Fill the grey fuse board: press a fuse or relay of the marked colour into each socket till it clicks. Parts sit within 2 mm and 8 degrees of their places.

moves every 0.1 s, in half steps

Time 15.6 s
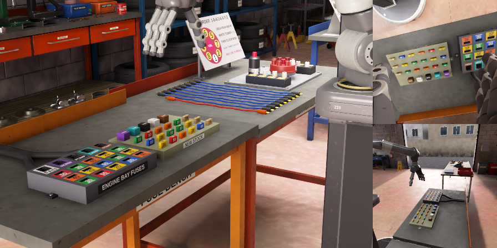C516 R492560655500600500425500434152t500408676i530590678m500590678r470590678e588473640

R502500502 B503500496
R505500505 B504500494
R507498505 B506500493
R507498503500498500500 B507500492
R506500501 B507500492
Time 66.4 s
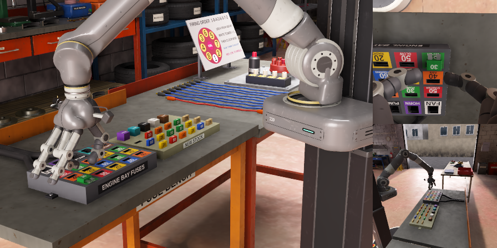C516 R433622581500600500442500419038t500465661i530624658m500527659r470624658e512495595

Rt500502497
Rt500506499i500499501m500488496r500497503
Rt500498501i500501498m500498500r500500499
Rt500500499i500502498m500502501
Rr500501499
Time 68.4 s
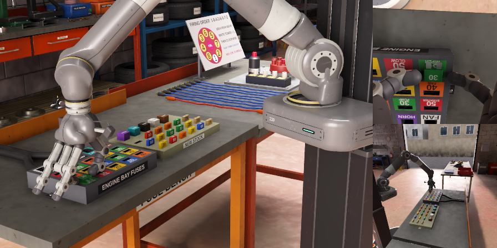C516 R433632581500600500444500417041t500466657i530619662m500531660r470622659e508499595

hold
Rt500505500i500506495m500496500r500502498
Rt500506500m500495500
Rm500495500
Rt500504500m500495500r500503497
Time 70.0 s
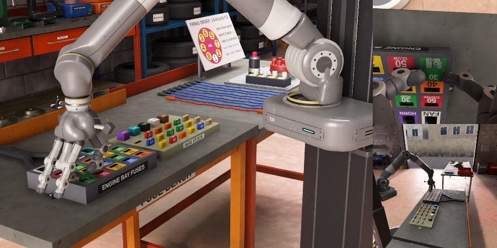C516 R433629581500600500444500417025t500473658i530612667m500521660r470611668e509498595

R500482500i500492505r500497502
Rt500505499i500492505
R500500500t500505498i500492504
Rm500495499
R500498500500502500500i500496502r500499500
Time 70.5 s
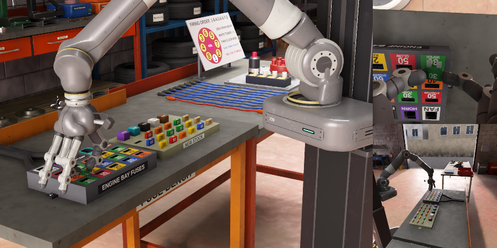C516 R433627581500600500444500417023t500474658i530600674m500520660r470607671e510497595

R501490504500510500500i500495502
R500480510500520500500r500498501
R501478530500524500500r500495503
R501482555500526500500
R500490579500526500500
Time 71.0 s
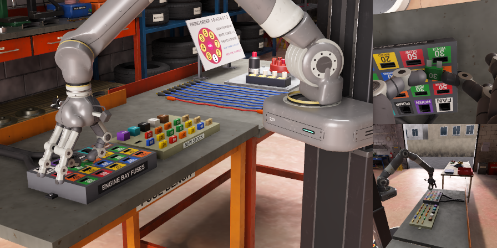C516 R433622588500600500430500428023t500474658i530595676m500520660r470603673e512495597

R501498595500524498500
R500500603500524498500
R500500603500524500500
R500500603500524502500
R500498601500526500500
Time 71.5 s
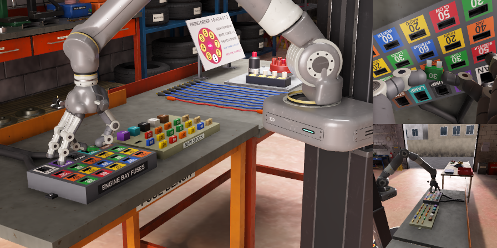C516 R433622616500600500415500447023t500474658i530595676m500520660r470601674e512494607

R500500603500526500500
R500500603502524500500
R502500601502524500500
R500502599500524500500
R501508595500524500500
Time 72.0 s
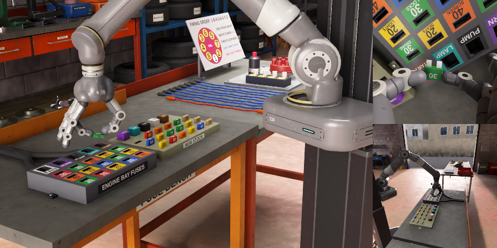C516 R433622644500600500405500469023t500474658i530595676m500520660r470601674e510497618

R501518585500522502500
R500532553500514502500
R500540522
R501532504502500500500
R500516500
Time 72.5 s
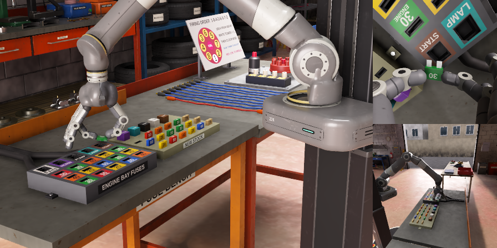C516 R433630657500600500402500479023t500474658i530595676m500520660r470601674e506502624

R500506498500500500500
hold
R500502498
hold
Rt500503499m500496498
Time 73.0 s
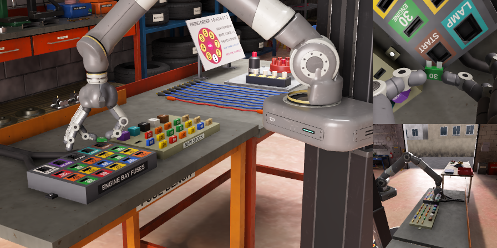C516 R433631657500600500402500480023t500474658i530595676m500521660r470601674e505503624

Rt500501500m500498500
Rt500499500m500501500
Rt500498500m500502500
Rt500496500m500503500
Rt500495500m500504500
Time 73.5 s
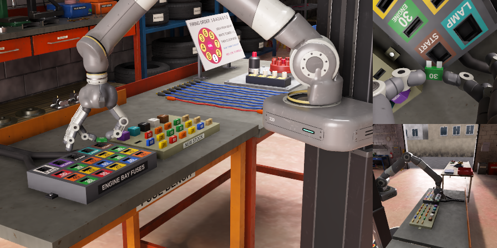C516 R433631657500600500402500479027t500473658i530595676m500523661r470601674e505503624

Rt500494500i500514493m500507499r500511493
Rt500497500i500520489r500513491
Ri500523486r500514491
Ri500516489m500501500r500513490
Ri500511491r500511491
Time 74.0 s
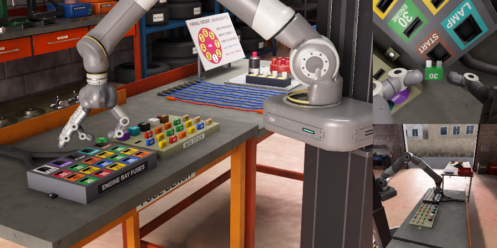C516 R433631657500600500402500479038t500468657i530618663m500529660r470617664e505503624

Ri500506494r500506495
Ri500503497
Ri500505496r500505496
R500498500i500505496r500504496
R500488500i500505496
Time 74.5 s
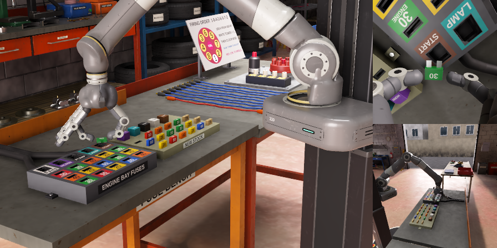C516 R433631657500600500402500479037t500468657i530623659m500529660r470623659e505503624

R500474500
R500458500r500504496
R502448500
R500452500
R500464500
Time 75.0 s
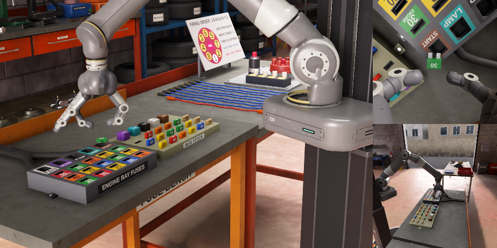C516 R433620657500600500402500479037t500468657i530625657m500529660r470621660e510498623

R500482500
hold
R500500502
hold
hold
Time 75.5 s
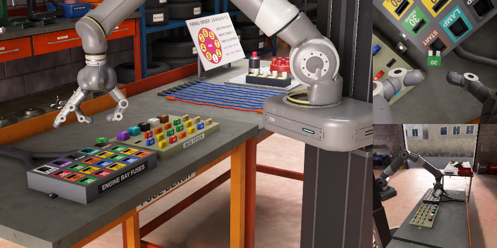C516 R433617657500600500402500479037t500468657i530625657m500529660r470621660e510497622

hold
Rt500498503m500502503
Rt500488512m500515512
Rt500466520m500538519
Rt500448517m500548516
Rt500452508m500542507
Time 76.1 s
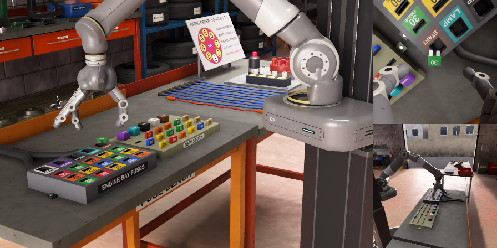C516 R433617657500600500402500479116t500431679i530625657m500570680r470621660e510497622

Rm500529499
Rt500484497
hold
Rt500497499
Rt500508500m500491500r500503497
R500500500496500499500t500512500m500488500
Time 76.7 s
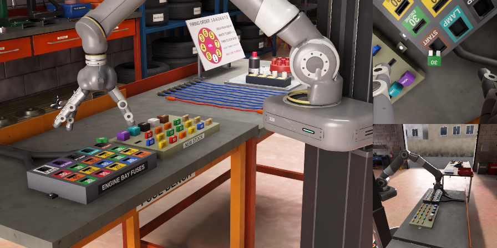C516 R433617657500600500402500479152t500409676i530625657m500589678r470621660e510497622

R500502502494500499500m500488500
R498502502494500499500t500509499m500489500
R498502500494498499500t500507499m500489500
R500502502494498499500t500507500m500489500
R501502504494500499500t500507500m500489500
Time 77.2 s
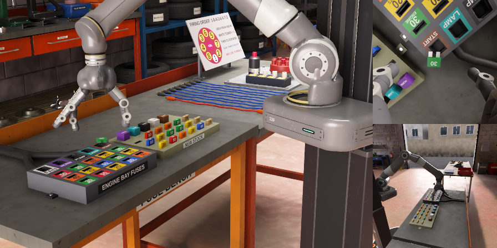C516 R433618657501600494402500478122t500424676i530625657m500569678r470620661e509499626

R499502504494500499500t500507500m500489500
R500504502494500499500t500507500m500489500
R500504502494500499500t500508500m500489500
R498502502494500499500t500508500m500489500
R499502504494500499500t500509500m500488500
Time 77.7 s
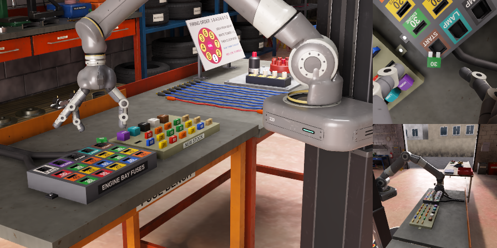C516 R433619658502599488402500478096t500434676i530625657m500554678r470620661e508501629

R501502504494500499500t500509500m500488500
R501502504494498499500t500509500m500488500
R500502502494498499500t500509500m500488500
R500504502493500497500t500509500m500488500
R498502502t500509500m500489500
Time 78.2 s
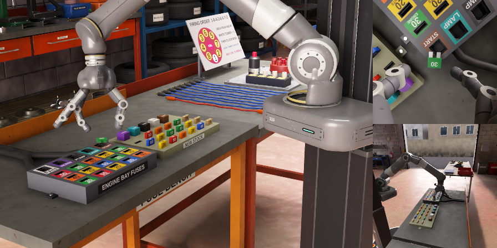C516 R433619659504598482403500478067t500445677i530625657m500536678r470620661e507503633

R498502502496500499500t500511500m500494500
R500502502494500499500t500511500m500496500
R501502504494500499500t500512500
R501502504494500499500t500512500
R500502502494498499500t500505499m500499499
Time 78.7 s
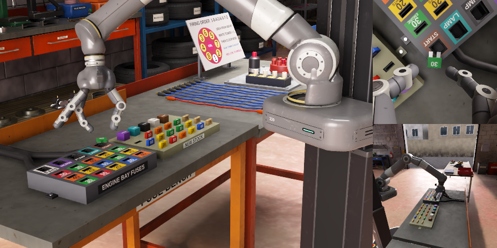C516 R433620660505597477403500478046t500460677i530625657m500529678r470620661e506506636

R500506500494498499500t500509497i500497503m500485495r500503498
R500514500t500505499i500499500m500500499r500504496
R500526500t500509498i500498502m500489497r500503497
R500538498t500519495i500496503m500478492r500497502
R500538500t500500501i500503497m500503501r500502499
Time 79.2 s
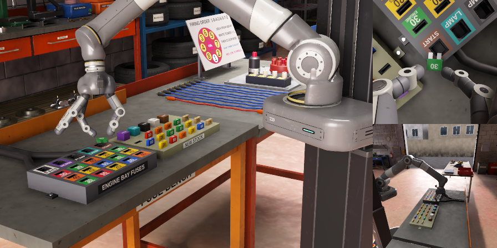C516 R433626660506596474403500477022t500471674i530621660m500517674r470623658e504509638

R500524500t500497502m500512504
R502516500t500492503m500521507
Rt500494502m500511503
Rm500503500
hold
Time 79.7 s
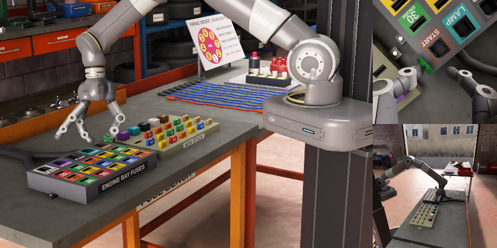C516 R433629660506596474403500477039t500467676i530624657m500530678r470625657e503511638

R500500500t500501500
hold
hold
Rt500506499m500496500
hold
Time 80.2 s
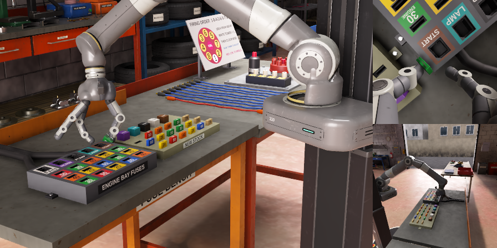C516 R433629660506597475403500477037t500468676i530625657m500528678r470625657e503511638

Rt500501499m500496500
Rt500499500m500496500
Rm500496500
Rm500496500
Rm500496500
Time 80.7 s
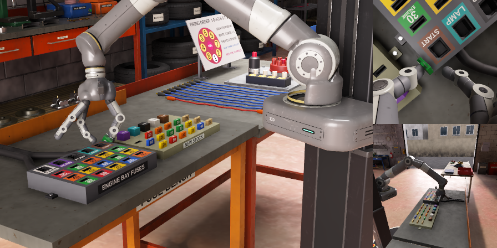C516 R433629660506597475403500477029t500469676i530625657m500522678r470625657e503511638

Rm500496500
Rm500496500
Rm500496500
Rm500496500
Rm500496500
Rm500496500
Rm500496500
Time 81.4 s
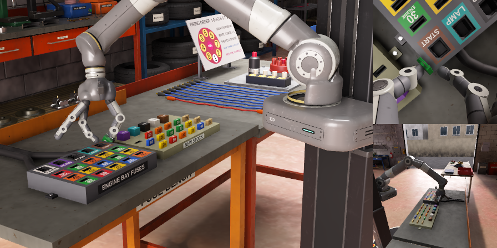C516 R433629660506597475403500477022t500469676i530625657m500515678r470625657e503511638

Rt500501500m500499500
Rt500504499i500498502m500496498r500498501
Rt500506498i500494505m500494497r500494505
Rt500506498i500493506m500493497r500493506
Rt500505499i500492506r500494505
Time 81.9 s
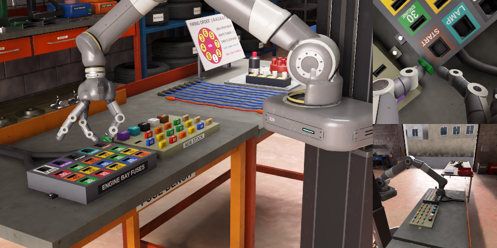C516 R433629660506597475403500477018t500472675i530619661m500513677r470619662e503511638

Ri500492506r500492506
Ri500493505
Rm500494498r500495504
Ri500497502r500497502
hold
Rr500498501
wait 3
Rm500494498
hold
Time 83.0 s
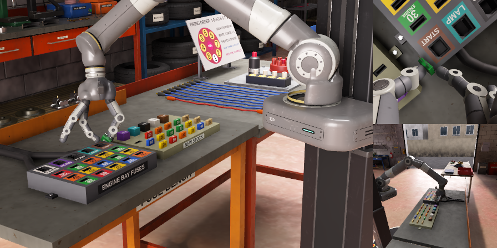C516 R433629660506597475403500477016t500472675i530611667m500512677r470610668e503511638

hold
hold
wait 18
R501498496
R501494496
R501486496t500504499i500499501m500493497
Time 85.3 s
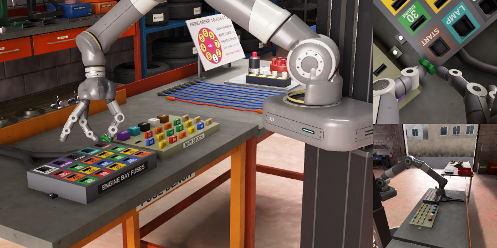C516 R433628660506597475403500477016t500473675i530611667m500512677r470610668e504510638

R501476496t500504499i500497502m500492497r500498501
R502474498i500496503m500494498r500496502
R500484502t500503499i500495503m500496499r500495503
Rt500498501i500510493m500505503r500510493
Rt500501501i500517487m500502503r500518487
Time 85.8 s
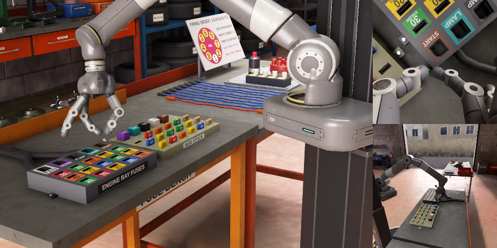C516 R433624660506597475403500477005t500477674i530608670m500505675r470608669e505508638

Rt500501502
hold
Rt500503501
Rt500505500
Rt500505500
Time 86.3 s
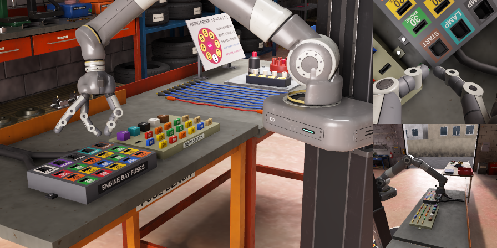C516 R433624660506597475403500477005t500479676i530624657m500507678r470625657e505508638

Rt500505500
Rt500503501m500501501
Rt500488506m500516506
Rt500462508m500540507
Rt500447506m500559505
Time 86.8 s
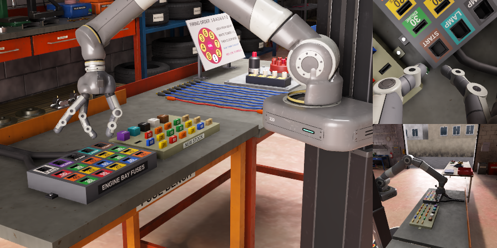C516 R433624660506597475403500477042t500464683i530624657m500530684r470625657e505508638

Rt500439497m500560499
Rt500457494m500539496
Rt500470491m500530492
Rt500487495
Rt500492497
